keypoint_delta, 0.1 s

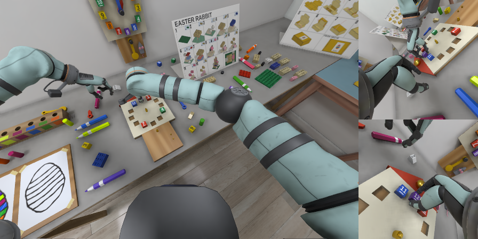R -184 446 369, 0 100 0, -49 0 87, 8, tips 13 25 104, 13 54 106, 6 38 53. L -311 390 343, 0 100 0, -87 0 -50, 18, tips 12 -18 105, 13 -61 105, 5 -36 62. Base. Head 0 45. Camera 1236, 0 87 50, 100 0 0

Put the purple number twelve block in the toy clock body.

R500500500496500508504500493t501504499i501494498m500500500 L500500500504500503496500498t500499500i500500500m500499500 B500500500 E499500
